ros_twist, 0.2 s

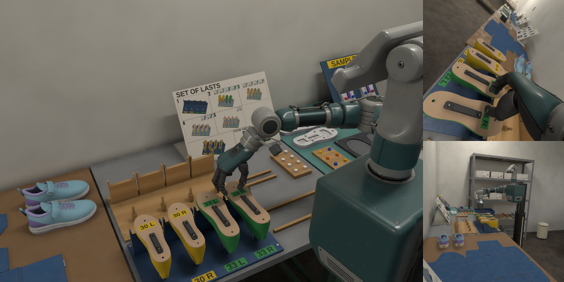R 483 16 158, 1 1 -100, 26 97 1, 34, tips 15 23 124, 23 71 126, 6 72 126, -10 40 66, -22 39 59. Base. Camera -223 546 880, 71 -46 -53, -56 -83 -3

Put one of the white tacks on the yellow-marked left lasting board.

twist: {linear: {x: 0.041, y: -0.221, z: -0.019}, angular: {x: 0.00, y: 0.00, z: -0.24}}
gripper: {position: 0.021}
thumb: {thumb_x: 0.000, thumb_y: 0.012, thumb_z: 0.000}
index: {index_x: 0.000, index_y: -0.005, index_z: 0.000}
middle: {middle_x: 0.000, middle_y: -0.014, middle_z: 0.000}
ring: {ring_x: 0.000, ring_y: 0.000, ring_z: 0.000}
little: {little_x: 0.000, little_y: 0.000, little_z: 0.000}
cmd_vel: {linear: {x: 0.000, y: 0.000}, angular: {z: 0.00}}
